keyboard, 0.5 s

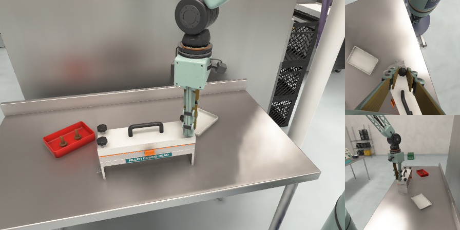R 60 489 646, 0 100 0, -27 0 -96, 30. Base. Camera 1505, 1 57 82, 100 -1 0

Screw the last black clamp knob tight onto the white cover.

> q29 z15
